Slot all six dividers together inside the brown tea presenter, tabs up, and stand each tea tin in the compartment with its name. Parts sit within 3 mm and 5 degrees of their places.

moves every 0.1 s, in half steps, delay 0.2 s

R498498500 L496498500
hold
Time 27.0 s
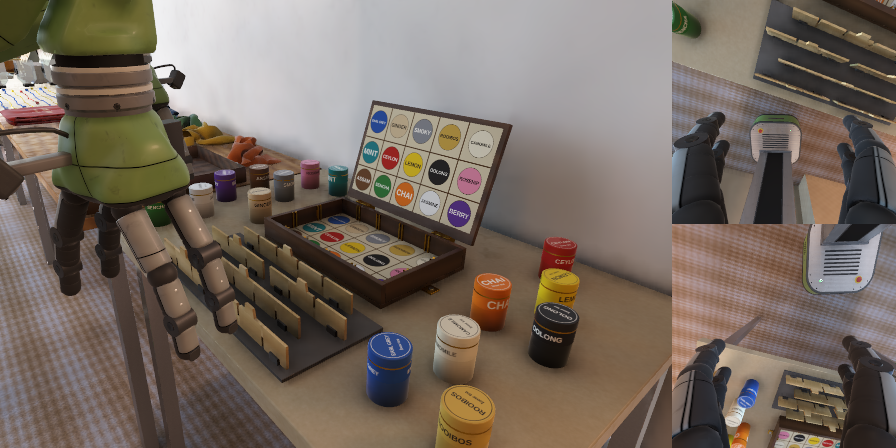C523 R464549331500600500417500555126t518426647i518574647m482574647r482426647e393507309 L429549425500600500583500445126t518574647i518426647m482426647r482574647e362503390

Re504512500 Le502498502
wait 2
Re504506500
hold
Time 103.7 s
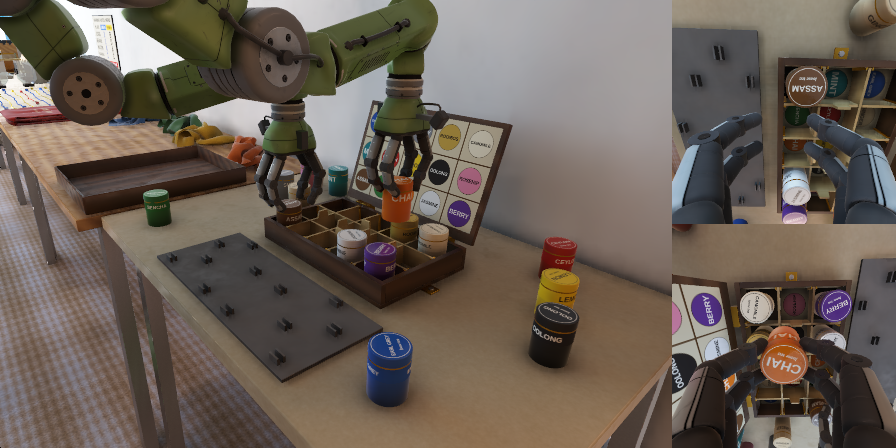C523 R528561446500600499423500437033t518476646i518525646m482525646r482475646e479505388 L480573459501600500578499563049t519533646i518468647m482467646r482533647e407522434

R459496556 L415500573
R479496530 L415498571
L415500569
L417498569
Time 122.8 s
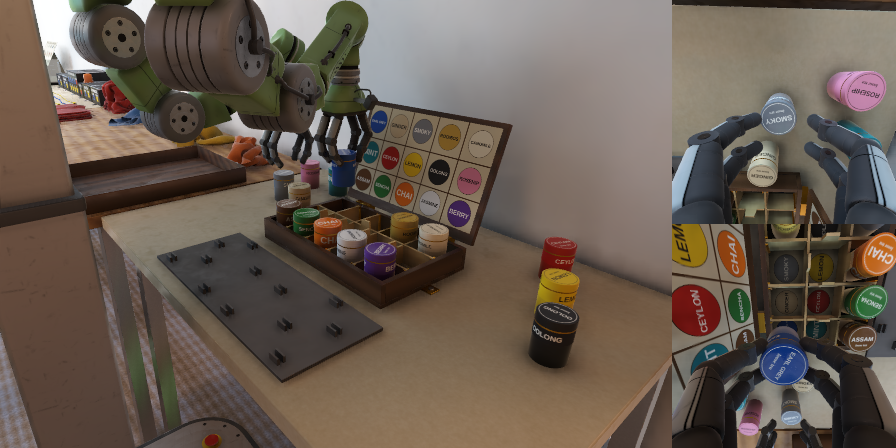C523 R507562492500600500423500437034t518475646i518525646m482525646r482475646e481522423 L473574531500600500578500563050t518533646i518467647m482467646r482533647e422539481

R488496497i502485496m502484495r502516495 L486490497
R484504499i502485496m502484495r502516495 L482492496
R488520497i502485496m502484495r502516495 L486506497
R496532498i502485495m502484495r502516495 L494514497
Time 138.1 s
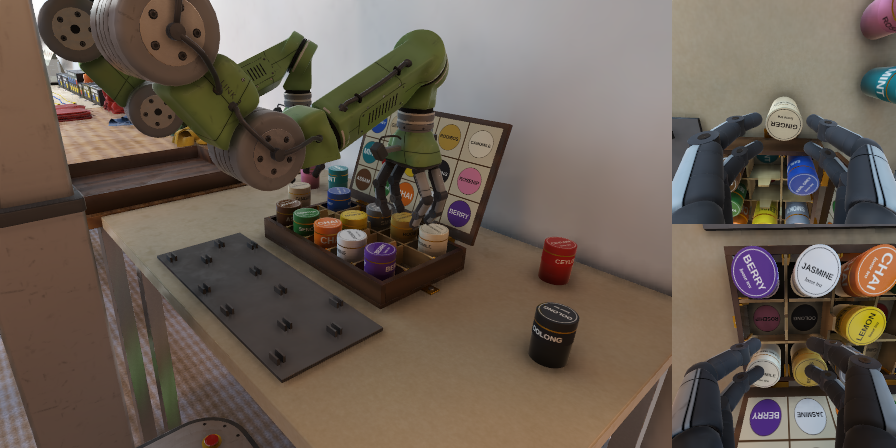C523 R536574439499600501436499577050t519467646i518533646m482532646r482467647e478533394 L482575506500600500578500563049t518532646i518468646m482468647r482533646e418534470

R559498409
R555496407
R553498404
R553498404
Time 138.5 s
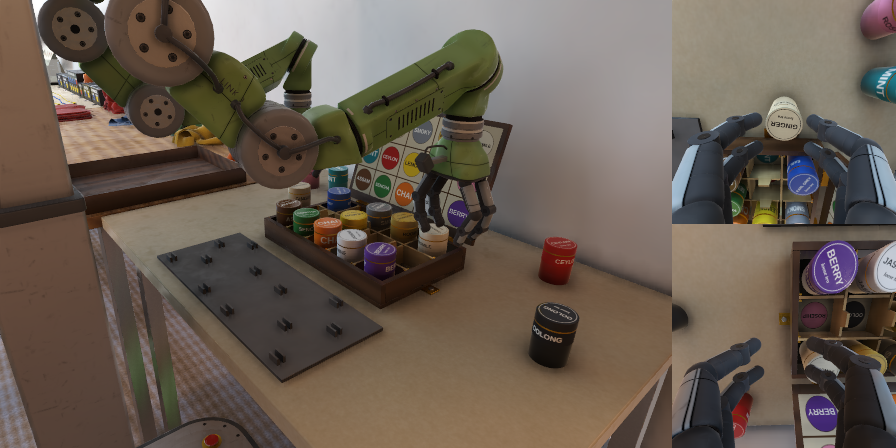C523 R551573422499600501436499577050t519467646i518533646m482532646r482467647e482532393 L482575506500600500578500563049t518532646i518468646m482468647r482533646e417534470

R553498404
R553496404
R553496404
R553496406
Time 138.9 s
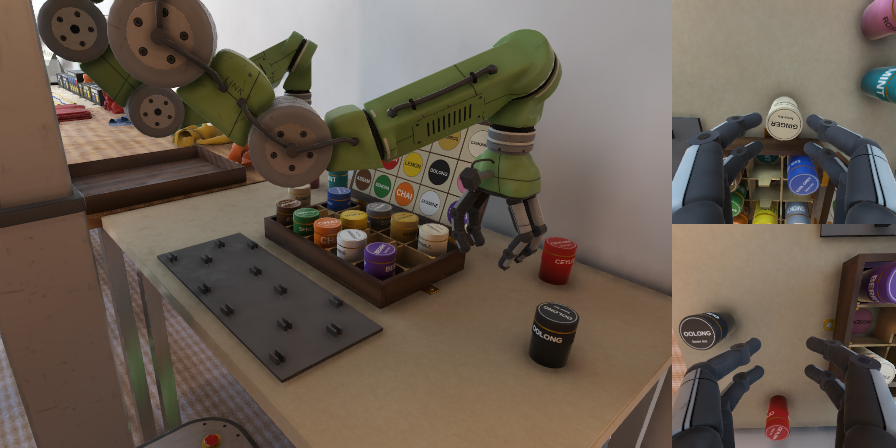C523 R562573402499600501436499577050t519467646i518533646m482532646r482467647e489530390 L482575506500600500578500563049t518532646i518468646m482468647r482533646e417534470

R546498418
R534498433
R520504458
R510512483
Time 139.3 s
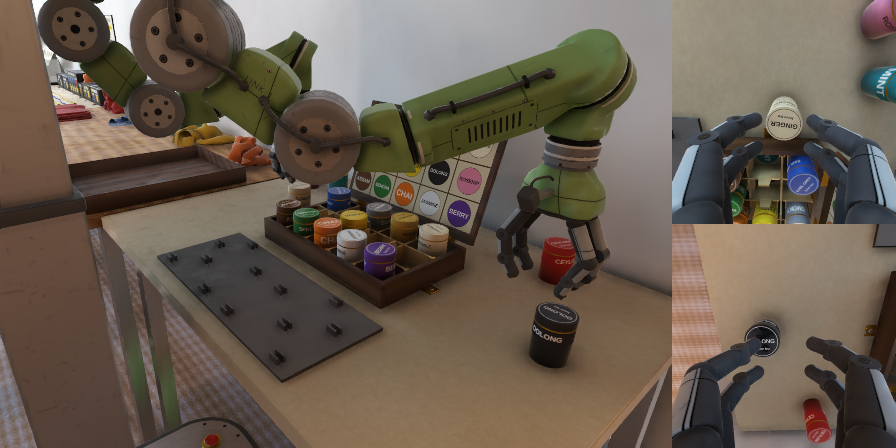C523 R573573383499600501436499577050t519467646i518533646m482532646r482467647e498528386 L482575506500600500578500563049t518532646i518468646m482468647r482533646e417534470

R500516498
hold
hold
hold
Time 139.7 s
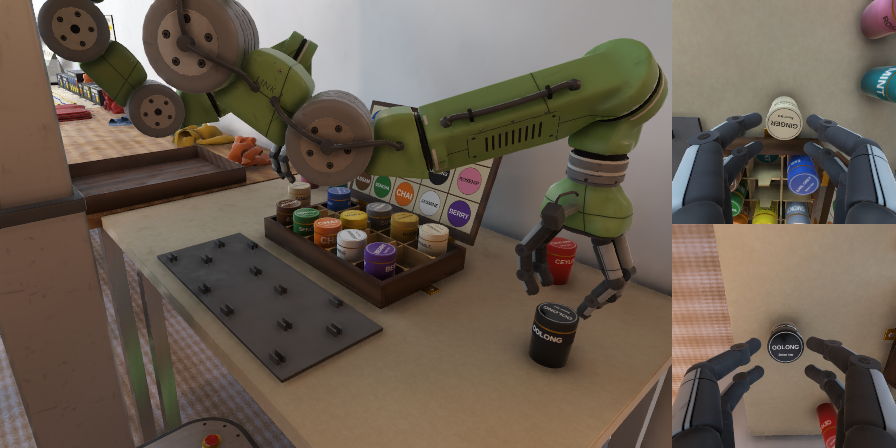C523 R576575378499600500436499577050t519467646i518533646m482532646r482467647e501528384 L482575506500600500578500563049t518532646i518468646m482468647r482533646e417534470

hold
hold
R496496502
hold
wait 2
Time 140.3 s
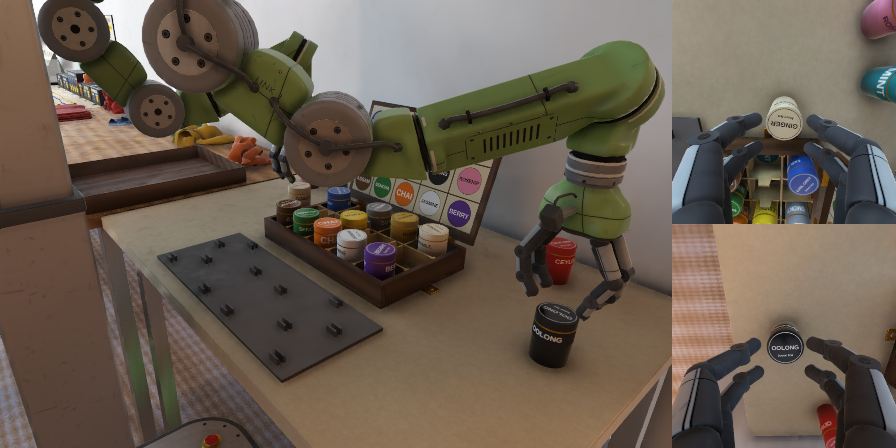C523 R575575378500600500437500577050t519467646i518533646m482532646r482467647e500528384 L482575506500600500578500563049t518532646i518468646m482468647r482533646e418534470

L496514502
L496528502
L496538502
L498538502t500498500i500503500m500503500r500498500
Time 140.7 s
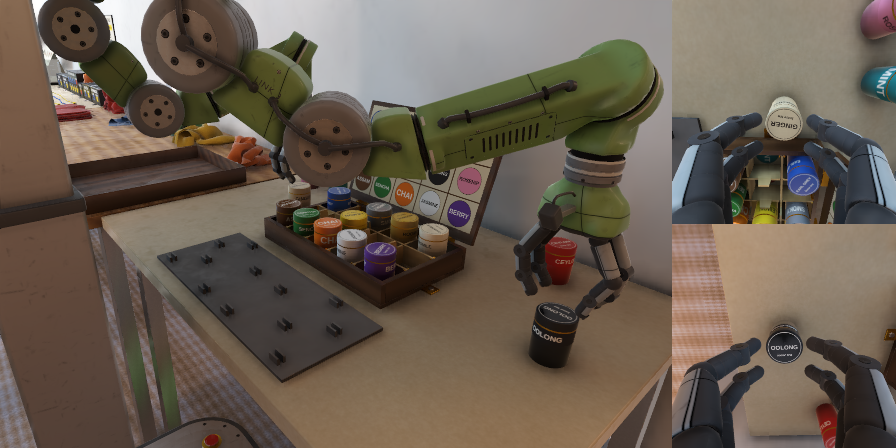C523 R575575378500600500436500577050t519467646i518533646m482532646r482467647e500528384 L482576506500600500578500563049t518532646i518468646m482468647r482533646e417535470

L498532500t500496500i500505500m500505500r500495500
L498522500
L498510500t500496500i500505500m500505500r500495500
L498504500t500496500i500505500m500505500r500495500
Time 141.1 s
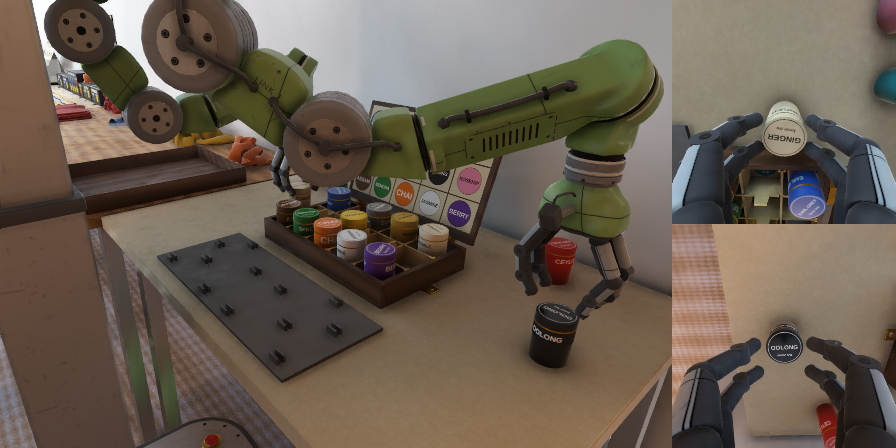C523 R575575378500600500436500577050t519467646i518533646m482532646r482467647e500528384 L482584507500600500578501563045t518531646i518470646m482470647r482531646e416537470

Lt500496500i500505500m500505500r500495500
Lt501500500i500501500m500501500r500499500
Lt500496499i500507498m500507498r500493498
L496498500t500491498i500513496m500514496r500487496
L498480500t500488497i500517495m500517495r500483495
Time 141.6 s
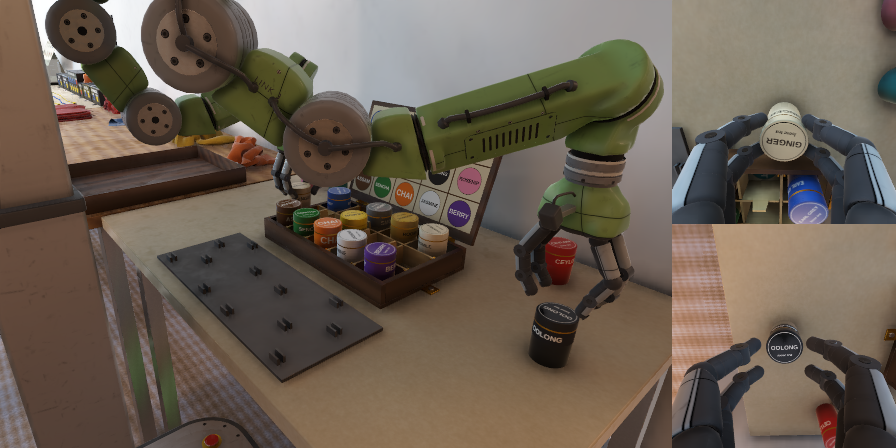C523 R575575378500600500436500577050t519467646i518533646m482532646r482467647e500528384 L482585507500600500578500563037t518527646i518474647m482474647r482527647e416538470

L498456502m500516495
L498426502
L500408498
L511406489
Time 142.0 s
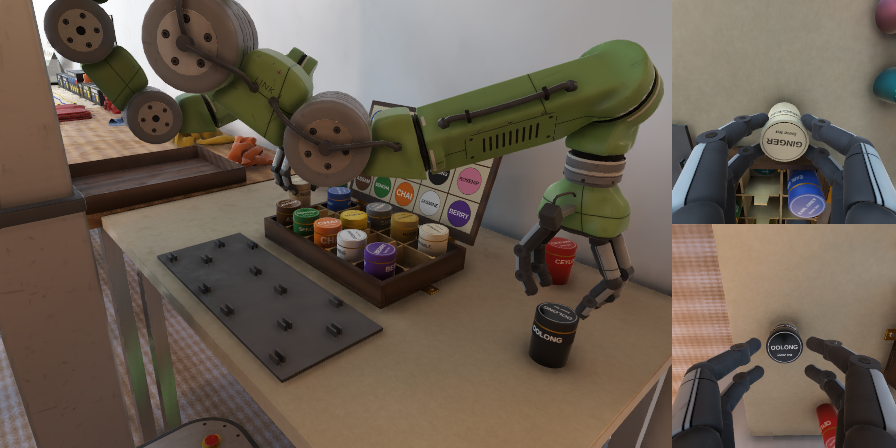C523 R575575378500600500436500577050t519467646i518533646m482532646r482467647e500528384 L482582507500600500578500563034t519525646i518476646m482475646r482525646e416537470

L526418476
L550450458
L570480442
L580498435
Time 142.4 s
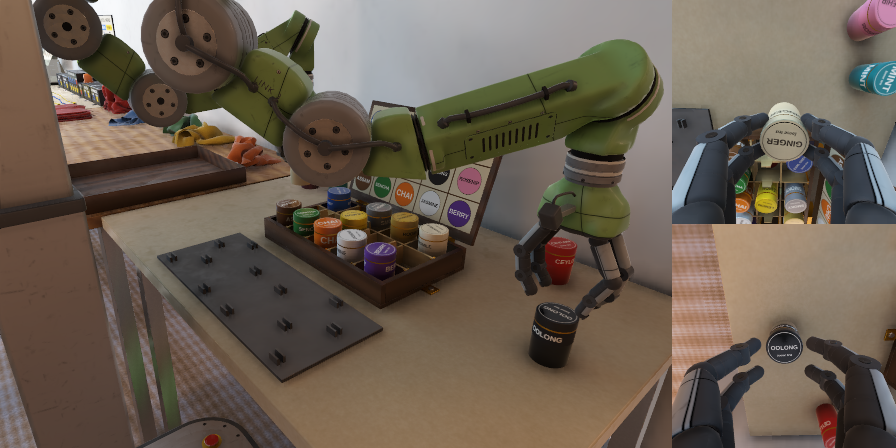C523 R575575378500600500437500577050t519467646i518533646m482532646r482467647e500528384 L485564504500600500577500563034t519525646i518476646m482476646r482525646e420528471

L580500433
L578498433
L574498434
L561496445
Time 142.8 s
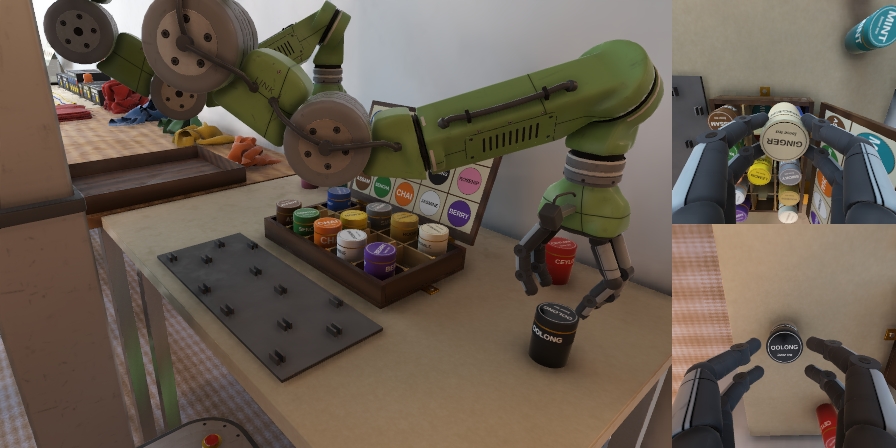C523 R575575378500600500436500577050t519467646i518533646m482532646r482467647e500528384 L500562492499600500578500563034t519525646i518476646m482476646r482525646e431526471

L546500460
L524514480
L507530495
L496532500
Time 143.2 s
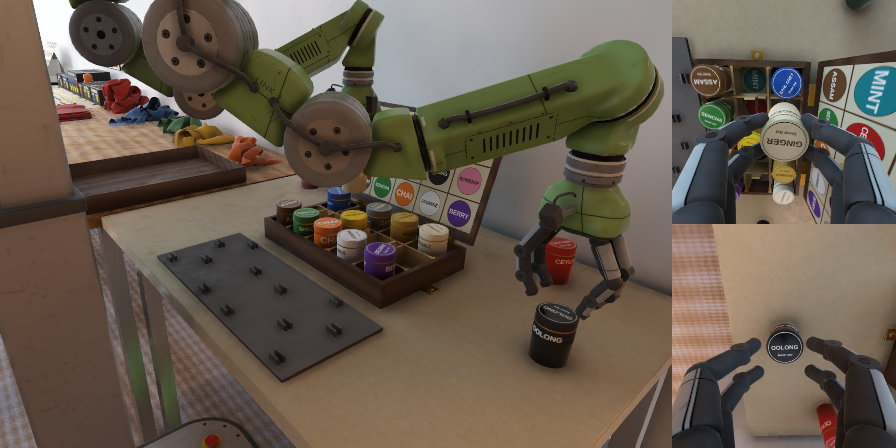C523 R575575378500600500436500577050t519467646i518533646m482532646r482467647e500528384 L514562481499600500578501563034t519525646i518476646m482476646r482525646e442526470

L494526501
L496514500
L498504500
hold
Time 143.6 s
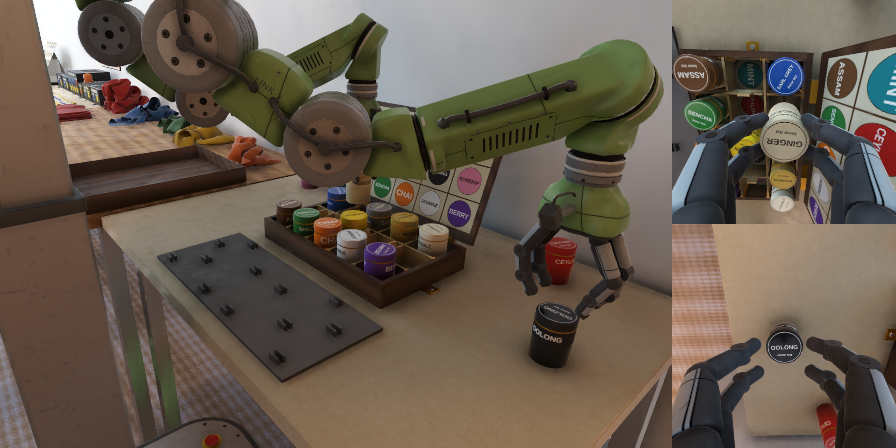C523 R575575378500600500436500577050t519467646i518533646m482532646r482467647e500528384 L515568480499600500578501563034t519525646i518476646m482476646r482525646e442529469

hold
R496510500 L498518500
R496522500 L498540500
R496530500 L498556500
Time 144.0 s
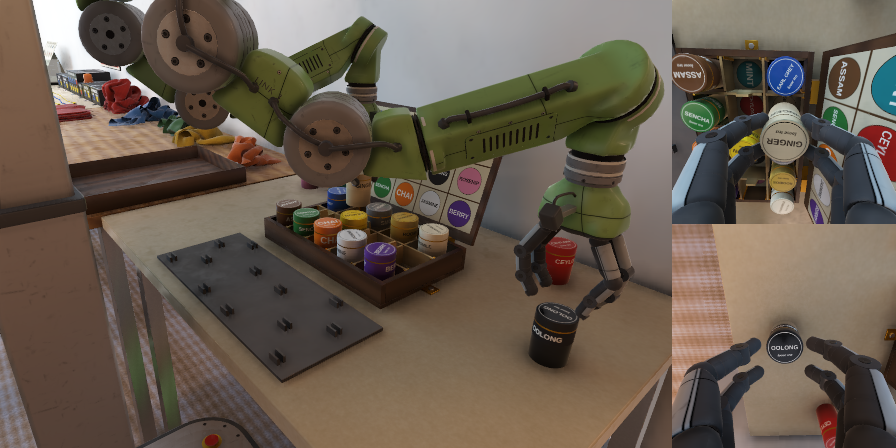C523 R575575378500600500437500577050t519467646i518533646m482532646r482467647e500528384 L515569480500600500578500563034t519525646i518476646m482476646r482525646e442530469

R498528500t500502500i500498500m500497500r500503500 L498556502
R496526500t500504500i500496500m500495500r500505500 L498546500
R496520502i500496500r500505500 L496530500i501515495m501515495r501485495
R496510502t500504500i500496500m500495500r500505500 L496516500i501515495m501515495r501485495
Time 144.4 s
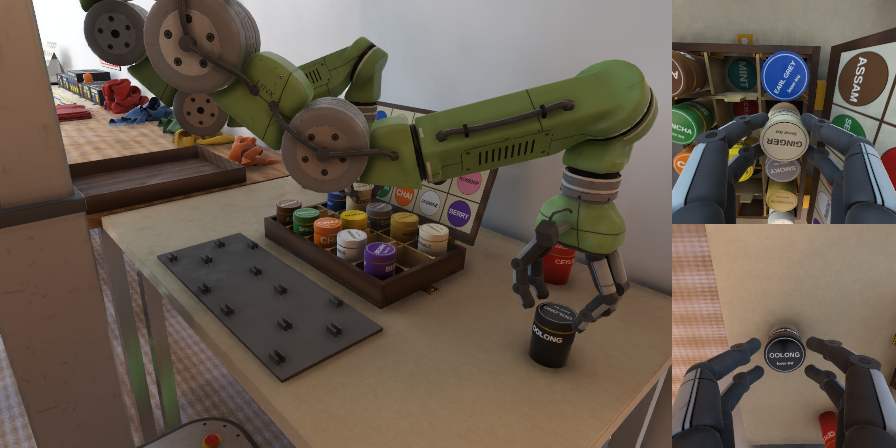C523 R575581378500600500436500577049t519468646i518533646m482532647r482468647e499530384 L515579480499600500578501563034t519525646i518476646m482476646r482525646e441533469

R498504500t500504500i500496500m500495500r500505500 L496510502t499492498i501511497m501511497r501488497
R498500500t500504500i500496500m500495500r500505500 Lt500497499i500504499m500504499r500496499
Rt500504500i500496500m500500501r500506500 L496502500t500501500i500499500m500499500r500501500
Rt500501500m500496499r500504499 Lt500502500i500499500m500499500r500501500
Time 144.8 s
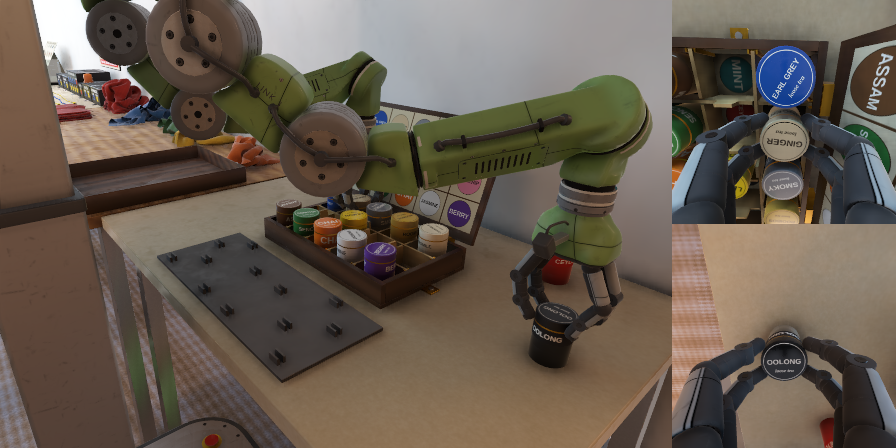C523 R575584378500600500436500577040t519473646i518528646m482527647r482474647e499531384 L515584480500600500578500563034t519525646i518476646m482476646r482525646e440535469

R498494500t500506499i500491498m500489497r500510497 Lt500502500i500498500m500498500r500502500
R496474500t500509498i500485496m500483495r500515495 L498502500t500502500i500498500m500498500r500502500
R496448502t500509497m500485495 L498498502t500502500i500498500m500498500r500502500
R493418509t500509497i500486496m500485495r500515495 L498484502
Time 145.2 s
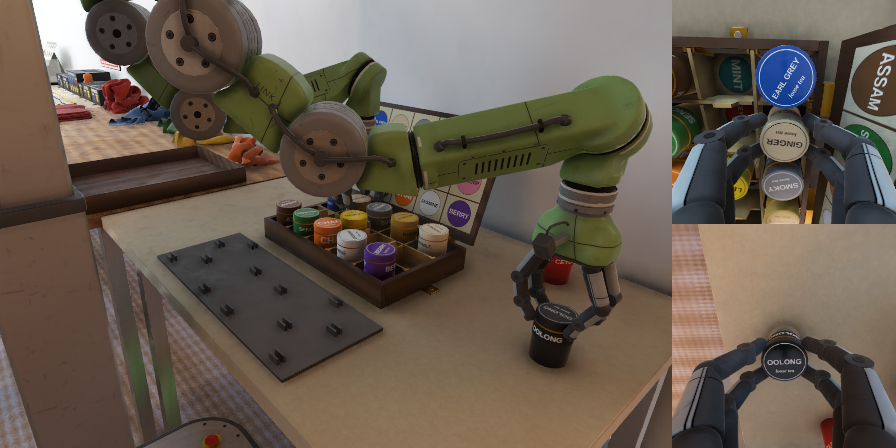C523 R575584378500600500436500577037t519474647i518527647m482526647r482476647e499531384 L515584480500600500578500563039t519528646i518473646m482474646r482527646e440535469

R488402521t499510497i500485496m500485495r500516495 L496468500
R476410548i500485495m500484495r500517494 L496452500i500499500m500499500
R463434575e478466522 L493444505500498500500t500502500i500496500m500496500r500503500e508492501
R453464596t500510497 L477460530500490500500t500503500i500496500m500496500r500504500
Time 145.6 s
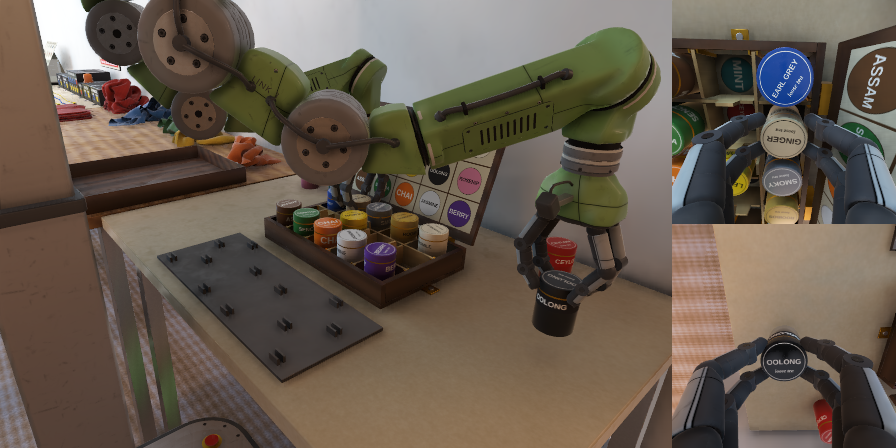C523 R574570380500600500437500577035t519475646i518526646m482524646r482476647e499526385 L515581480500600500578500563042t519530646i518472646m482472646r482529646e440534469

R450486604e459478526 L457484556500480500500m500496500e493502507
R448496608 L439498577500472500500i500498500
R448498608 L430498588500468500500
R446498606 L425498592500466500500
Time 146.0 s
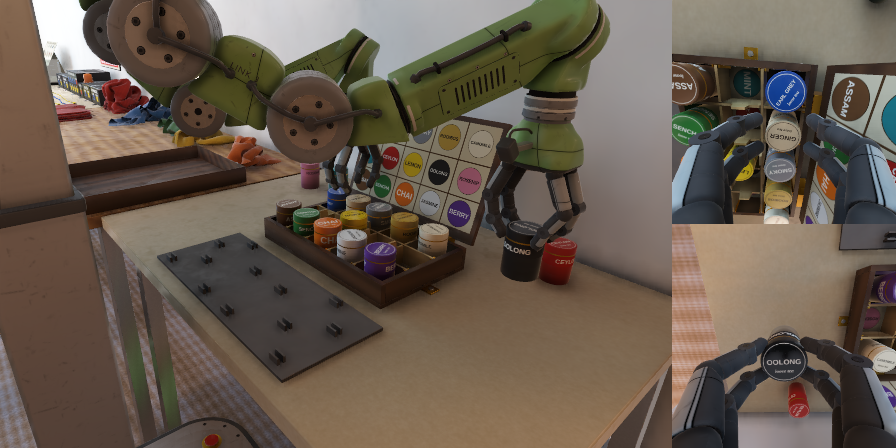C523 R566561397500600500437501577035t519475646i518525646m482524646r482476646e493522390 L511574486500600500573500568048t519532646i518468646m482468646r482532646e438534471

R446498604 L429496594500466500500
R446498604 L441498599502464502500
R443500601 L458498605502462502500
R430500590 L488496607502462502500
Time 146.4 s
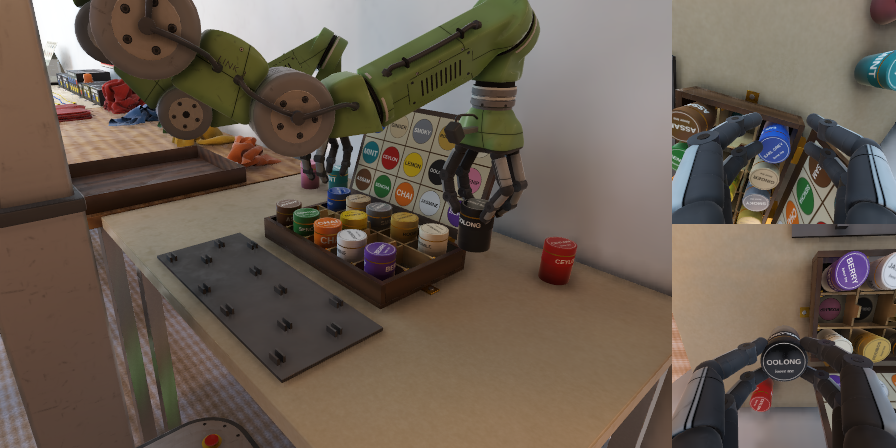C523 R556561419500600499437501577034t519475646i518525646m482524646r482476646e487522394 L497573504501600499555500583049t519532646i518467646m482467646r482533646e429536474

R415500577 L516496606500462500500
R401498555e445476483 L543496600502464500500e533488537
R396498537e440470470 L558496592502466500500
R408498520e466484481 L556494573502472500500e561456558
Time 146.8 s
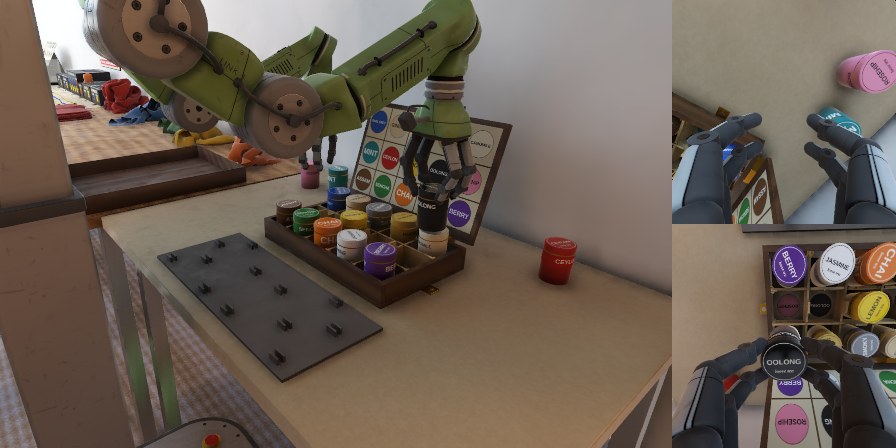C523 R542561438500600499437501577034t519475646i518525646m482524646r482476646e482524397 L493573525500600499531501595049t519532646i518467646m482467646r482533646e433534483

R431500510e468506477 L543494554502480500500
R461510505e481504486 L526506528502488498500
R484524501e493514493 L509518507e508500505
R498526500e500516500 L502514498e498500496
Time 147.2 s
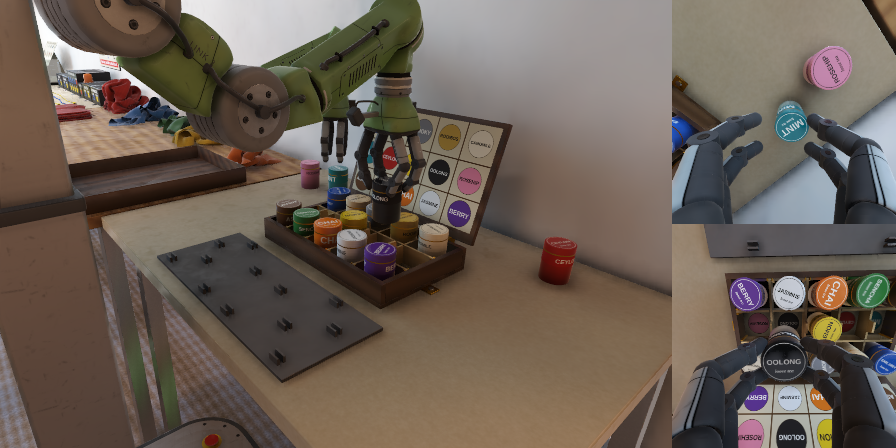C523 R524561443501600500437501577034t519475646i518525646m482524646r482476646e472521391 L503573542499600499511501599050t519532646i518467646m482467646r482533646e445526495

R500524498
R498516498
hold
hold
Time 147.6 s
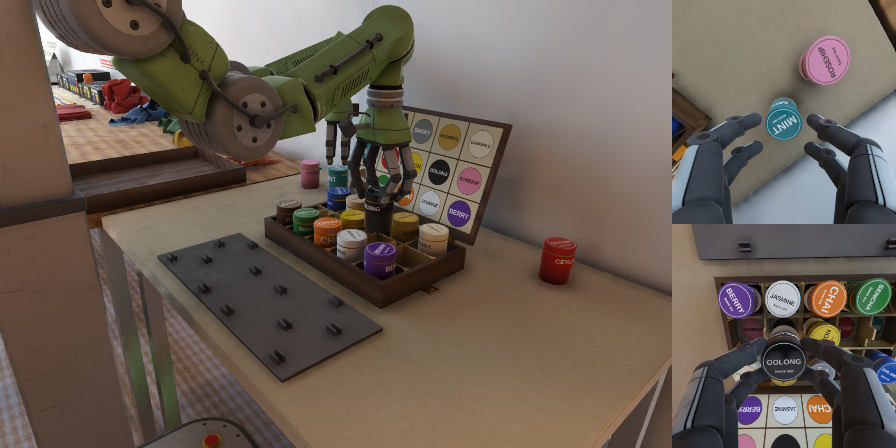C523 R522566444500600500437500577034t519475646i518525646m482524646r482476646e470523390 L505575543500600500509500600050t519532646i518467646m482467646r482533646e445526496

R498498498
hold
hold
R500500498
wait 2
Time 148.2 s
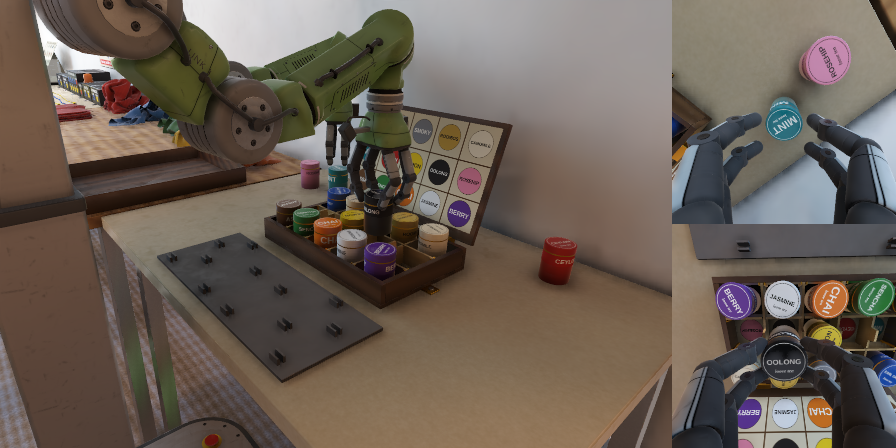C523 R522567444500600500437500577034t519475646i518525646m482524646r482476646e470524390 L505575543500600500509500600050t519532646i518467646m482467646r482533646e445526495

R498498498
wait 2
R500510500 L498512498
R500522500 L496528498
R500536500 L496536498
R498542500500502498500 L498532500t499498500i500502500m500502500r500498500
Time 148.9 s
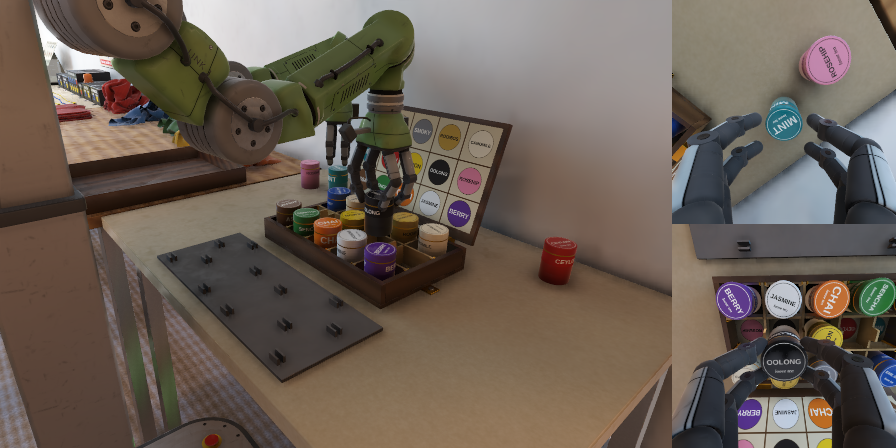C523 R522568443500600500436500577034t519475646i518525646m482524646r482476646e470524390 L505576543500600500509500600050t519532646i518467646m482467646r482533646e445526495

R498546500 L500526498t499495500i500505500m500505500r500496500
R498544498r500516495 L498520498r500496500
R498534498 L498512498t500495500i500504500m500505500r500496500
R498522498 L498504500t500495500i500504500m500505500r500496500
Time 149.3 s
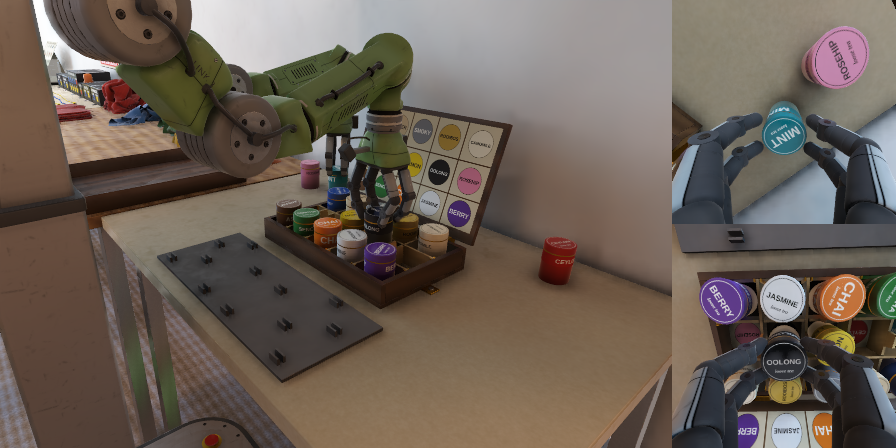C523 R523576444500600500437500578034t519475646i518525646m482524646r482476646e470528389 L505583543500600500509500600046t518531646i518469646m482469646r482531646e444528495

R498512498 Li500504500r500496500
R498508498t500508498i500489497m500488497r500512497 Lt500501500i500504500m500499500r500496500
R498504498t500503499i500496499m500496499r500504499 Lt500498500i500502500m500503500r500498500
R498504498t500499500i500501500m500501500r500499500 L498496498t500493498i500508498m500510498r500492498
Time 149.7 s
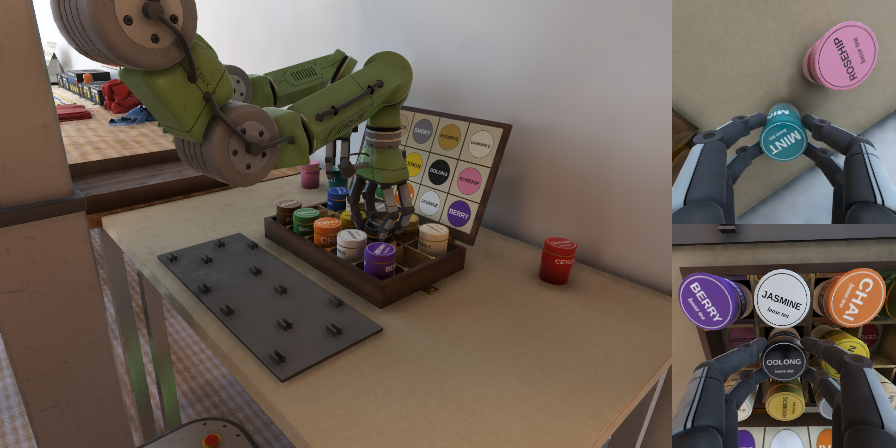C523 R523582444500600500437500578034t519475646i518525646m482524646r482476646e469531389 L505585543500600500509500600037t518526647i518473646m482472647r482528646e444528495

R498504498t500498500i500501500m500501500r500499500 L498474498t500488497i500514496m500517496r500486496
Rt500498500i500502500m500502500r500498500 L498446498t500488496i500516495m500518494r500483495
Rt500498500 L497414494500498500500
R498500498 L486398483500494500500
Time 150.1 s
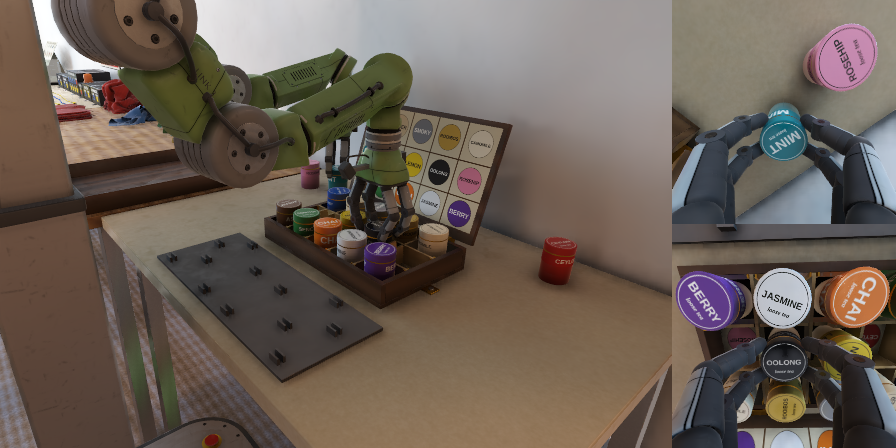C523 R523582444500600500437500578038t519473646i518527646m482526647r482474647e469531389 L504584543500600500509500600034t518524646i518475646m482474647r482526646e444528495

R498488498i500501500 L468408459500484500500
R498472498 L448434433500474502500
R498456500t500501500 L438466412498466502500
R502452496500498500500t500498500i500502500m500502500r500497500 L439486402498462502500
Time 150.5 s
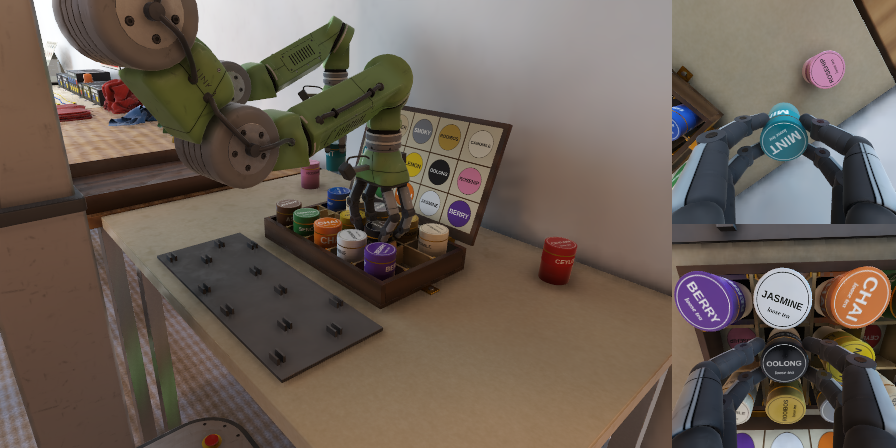C523 R523582444500600500437500578041t519472646i518528646m482527647r482473647e469531389 L502566539501600501504499600032t519524646i518476646m482474646r482526646e443526493

R531466487500490500500t500496500i500504500m500505500r500494500 L448498393498458502500
R565486474500482500500m500505500 L464500388498458502500
R592496462500474500500m500504500 L484502384498460502500
R603498453500470500500t499499500 L501502384498460502500
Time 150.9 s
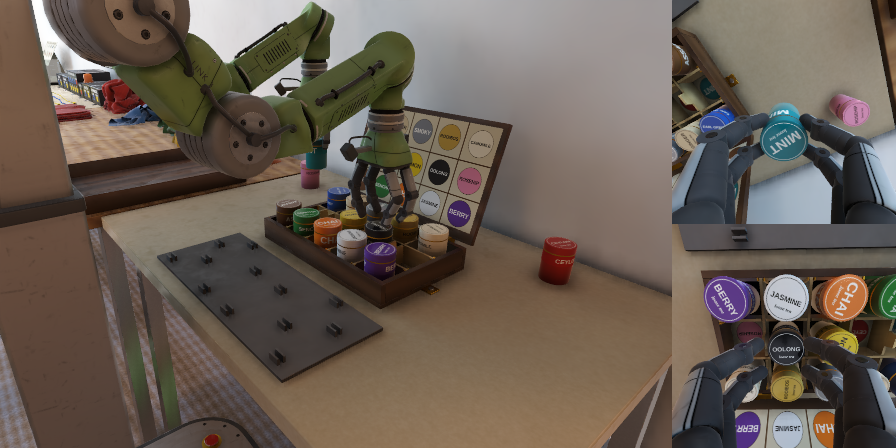C523 R525574442501600500435500576044t519470646i518530646m482529647r482471647e471528390 L490561520501600501478499598032t519524646i518476646m482474646r482526646e430528480

R603498445498466500500 L511500380498460502500
R598498439498466498500 L515500383498462502500
R594496434500464498500t500499500 L513498401498468502500
R594496434500462498500 L509502426498476500500
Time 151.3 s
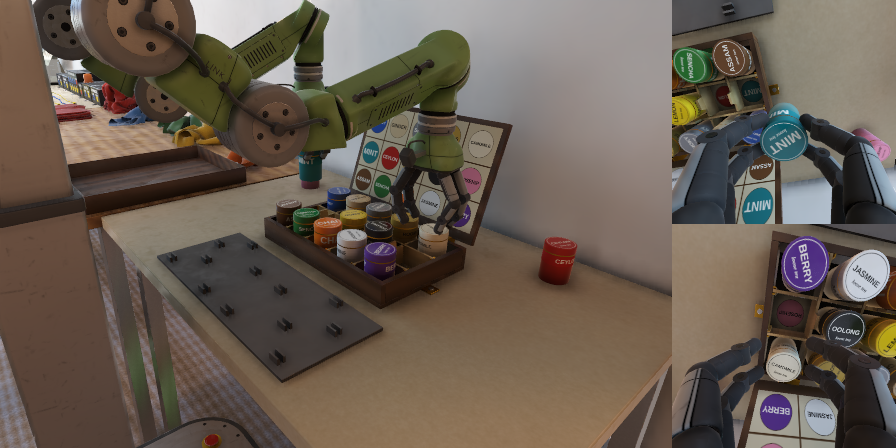C523 R545574434499600500421499561049t518468646i518532646m482533647r482467647e480525394 L489561497501600501452499587032t519524646i518476646m482474646r482526646e422527470

R599496451500462496500 L504514460498486500500
R605496471498460496500 L501528484
R608496500498460498500 L498532498
R610496522498462498500 L498528500
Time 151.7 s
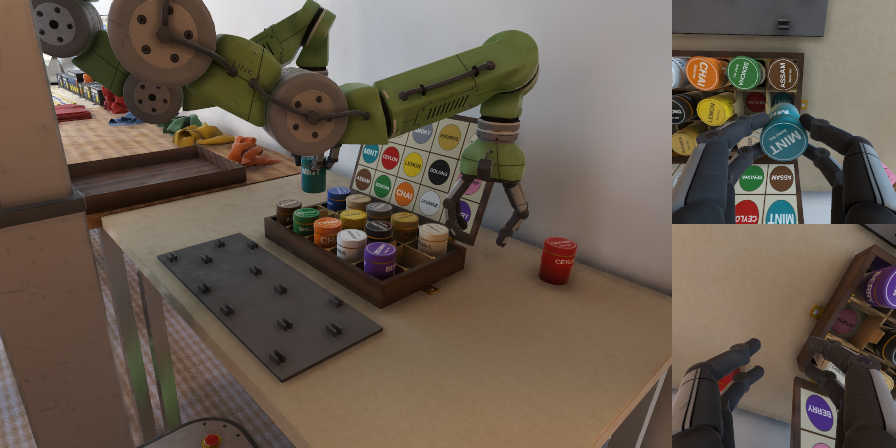C523 R564573421499600501408499539050t518467646i518532646m482533647r482467647e493522396 L491562481500600501437499578032t519524646i518476646m482474646r482526646e421528467

R607494542500464496500 L498514502
R598494549500466496500 L496504500
R580494545500472496500 L496498500
R559496536502480496500
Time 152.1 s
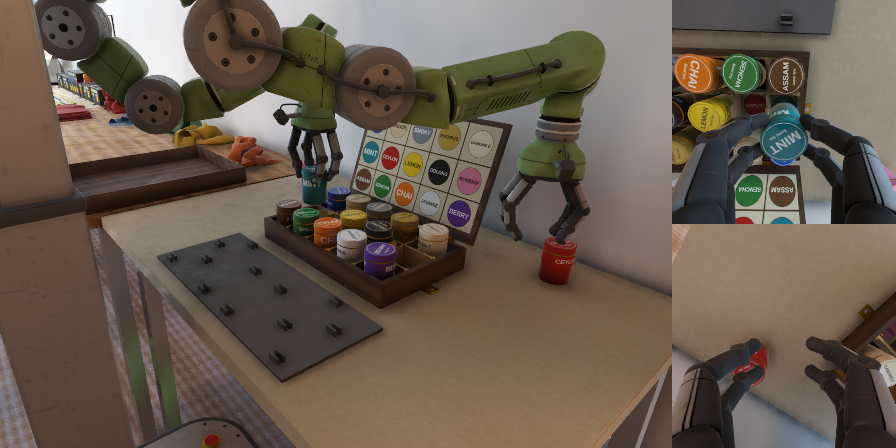C523 R587573424499600500401499513050t518467646i518532646m482533647r482467647e514514401 L492568481500600500437499577032t519524646i518476646m482474646r482526646e421532467

R530506521502488496500
R509516509
R496514504
hold
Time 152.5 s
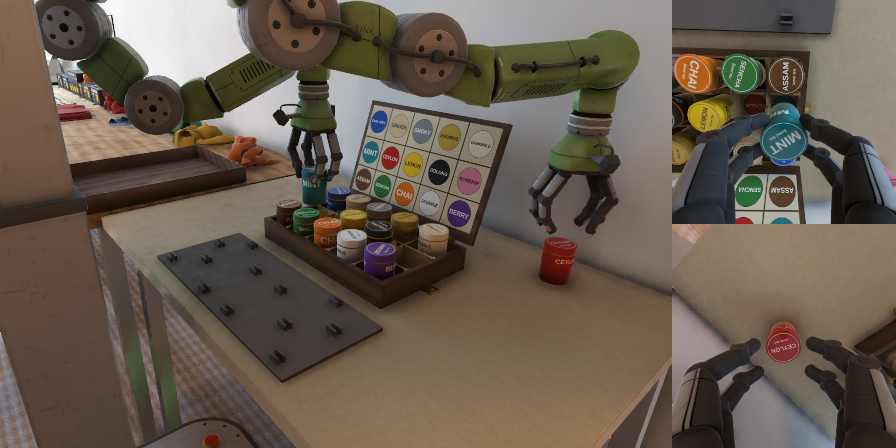C523 R600573431499600500400499497050t518467646i518532646m482533647r482467647e527506407 L492568481500600500437500577032t519524646i518476646m482474646r482526646e420532467

hold
hold
hold
R498498500
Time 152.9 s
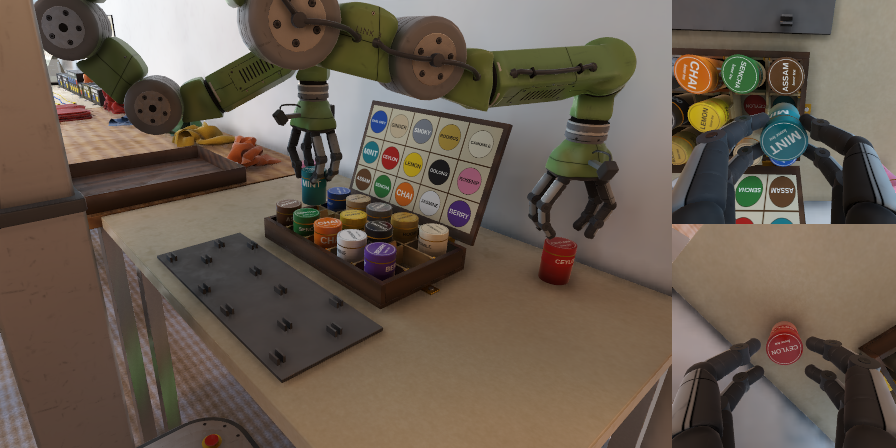C523 R600576432500600500400500497050t518467646i518532646m482533647r482467647e527507407 L492568481500600500437500577032t519524646i518476646m482474646r482526646e420532467

hold
R498496502
hold
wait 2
R496506500 L496508500
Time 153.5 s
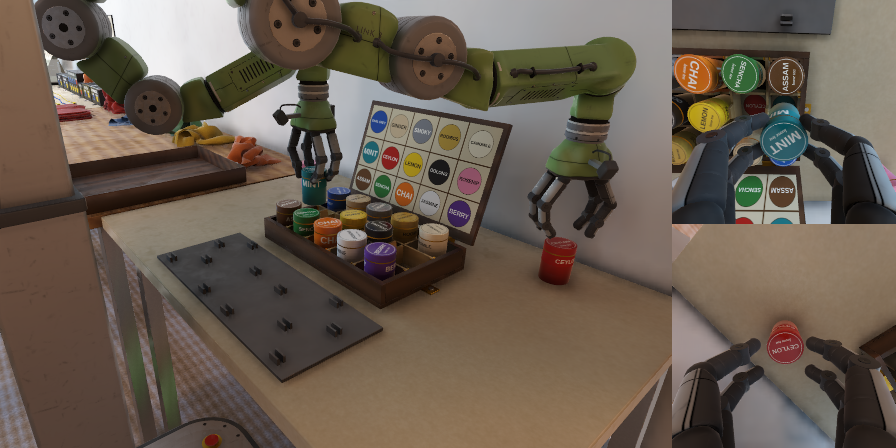C523 R601575432500600500400500497050t518467646i518532646m482533647r482467647e527507407 L492568481500600500437500577032t519524646i518476646m482474646r482526646e420532467

R494514499 L496520498
R494524499 L496534498e492514499
R496528500t500502500i500498500m500497500r500503500e502504502 L496544500e490516499
R498524500t500504500i500496500m500495500r500505500e504504502 L496548500i501514496m501516495r501484495e494510499
R498518500t500504500m500495500r500505500 L498544500
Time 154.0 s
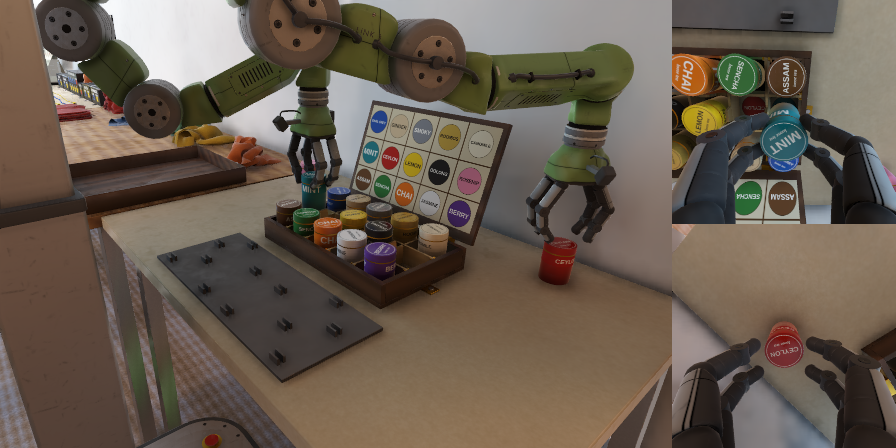C523 R600578432500600500400500497050t518467646i518532646m482533647r482467647e527508407 L492572481500600500437499577032t519524646i518476646m482474646r482526646e420534466

R498510500t500504500i500496500m500495500r500505500 L496534500
Rt500504500i500496500m500495500r500506500 L496522500
Rt500504500i500496500m500495500r500506500 L498512500
R496498500t500504500i500501500m500499500r500501500 L498508500t499492498i501510497m501512497r501488497
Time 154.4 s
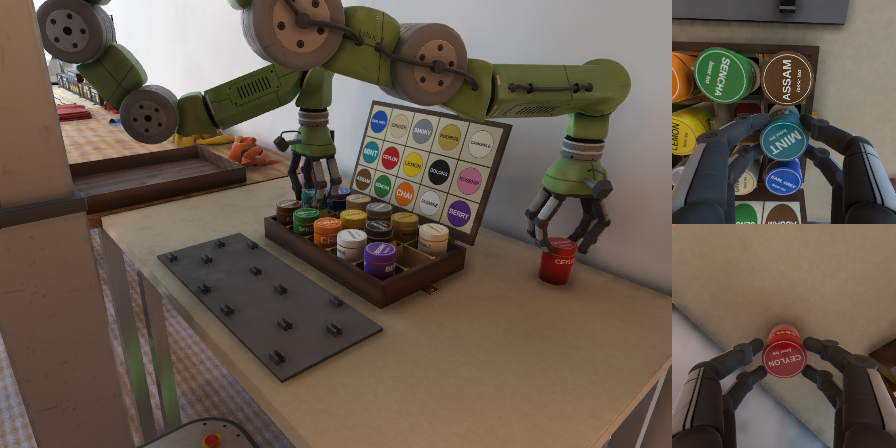C523 R600583432500600500400500497042t518471646i518529646m482528647r482472647e527509407 L491581481499600500437499577032t519524646i518476646m482474646r482526646e418536466

Rt500503499i500495499m500494498r500506498 L498504500t500497499i500504499m500504499r500496499
R498494500t500507498i500488497m500487496r500513496 L496502502t500501500i500499500m500499500r500501500
R498474500t500511497i500481495m500481494r500518494 Lt500501500i500499500m500499500r500501500
R496446500i500483495m500483495 Lt500502500i500498500m500498500r500502500
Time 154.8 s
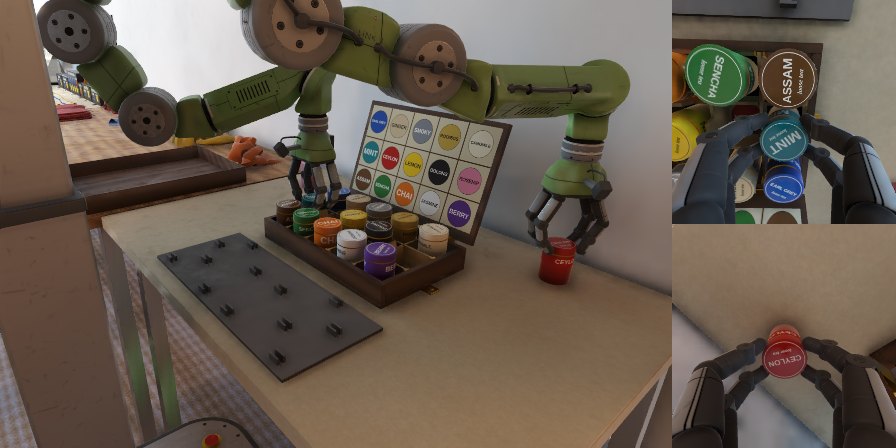C523 R600583432500600500400500497039t518474647i518528646m482526647r482474647e527509407 L491583481500600500437500577033t519524646i518476646m482474646r482526646e417537466

R486416495500498500500 L498502500t500502500i500498500m500498500r500502500
R471400487500496500500m500485496 L498498500t500503500i500498500m500498500r500503500
R444412473500492500500 L496484500t500502500i500498500r500502500
R417440458498486502500 L496470500r500500499
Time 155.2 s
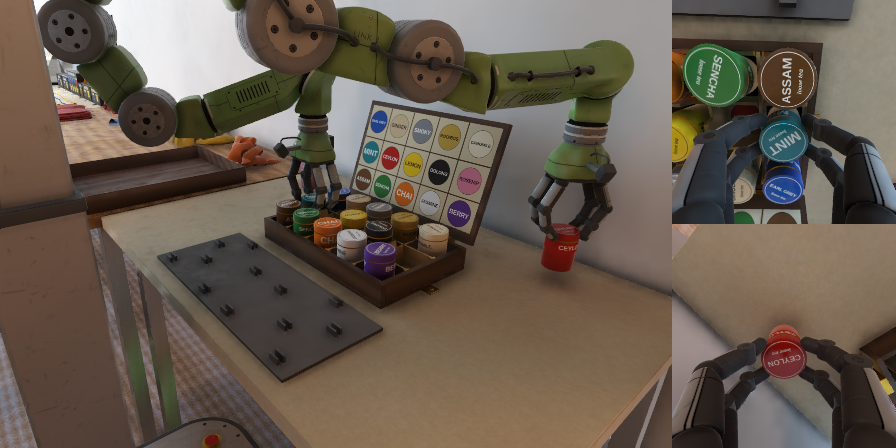C523 R600574431500600501400500497036t519474646i518526646m482524646r482476646e526508406 L491584481500600500437500577038t519527646i518473646m482471646r482529646e417537466

R396472450498482502500 L498454500t500501500r500499500
R390490454498480502500 L497448506t500503500i500496500m500498500r500502500
R384500473500480504500 L495464536t500504500m500497500r500503501
R385500502498478504500 L493484572
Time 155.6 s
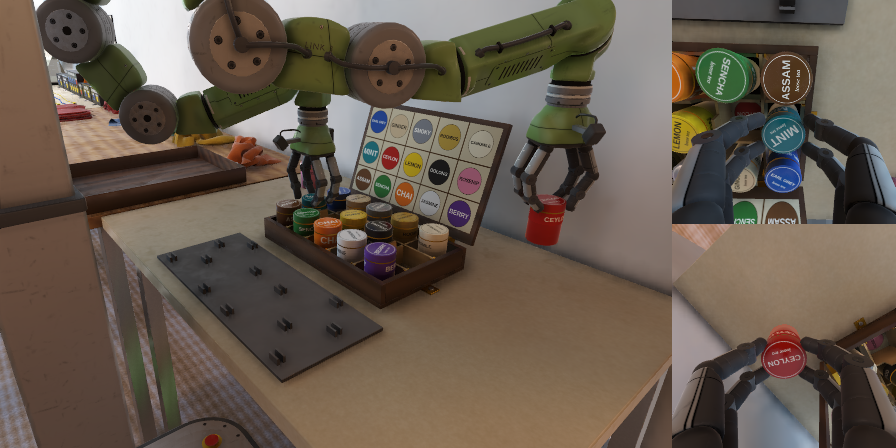C523 R585561424502600501401502488036t519474646i518526646m482524646r482476646e511510401 L491578481500600500437500577042t519529646i518471646m482470646r482529646e418536466

R394500539498478504500 L491496602
R403500568498478504500 L491498616r500501500
R408500580500480502500 L491498620
R410500582500480502500 L491498618
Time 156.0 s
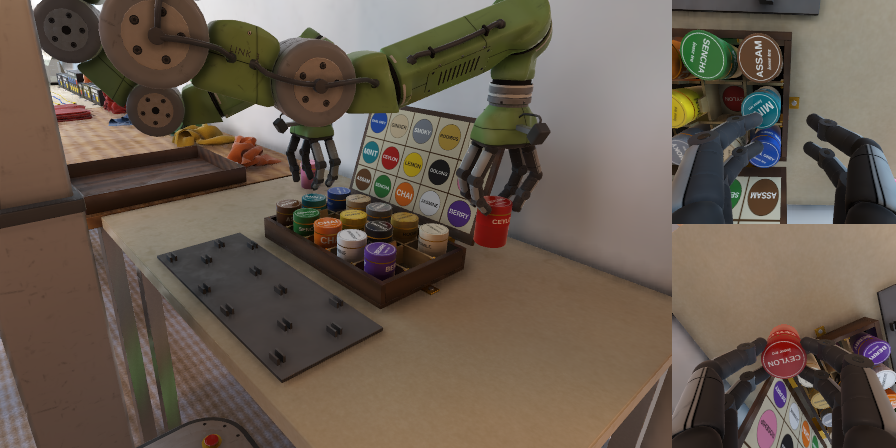C523 R563561423502600500404502474036t519474646i518526646m482524646r482476646e491514396 L490573493500600500437500578049t519532646i518468646m482468646r482532647e421533469

R407500578500480502500 L489496616
R403498575500480502500 L489496616i500499500
R399500569500482502500 L489496618
R399500567502482502500 L489496618
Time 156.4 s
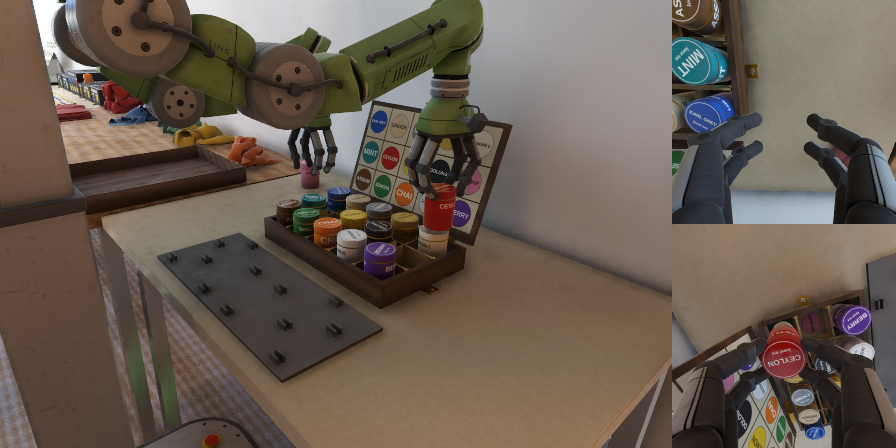C523 R545561440501600500408501460036t519474646i518526646m482524646r482476646e482515397 L489573517500600499437500578049t519533646i518468646m482467646r482533647e426531477

R398500565502482502500 L491496618
R398500565500482502500 L492496612
R398500565500482502500 L493496594
R400500561502482502500 L494498570
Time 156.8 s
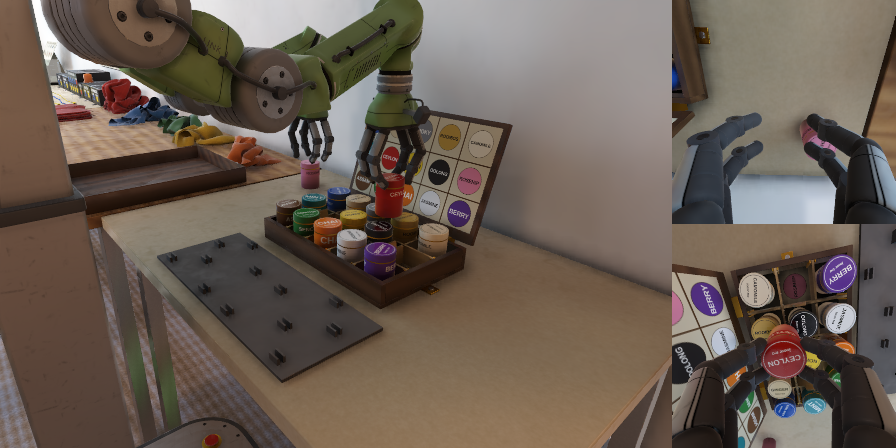C523 R525561454501600500414501449036t519474646i518526646m482524646r482476646e476516397 L487573542500600499437500578050t519533646i518467646m482467646r482533647e433527490

R415500550502486502500 L497508536
R436500536502490502500 L499516510
R464508519502494502500 L500514498
R486518505e498502502
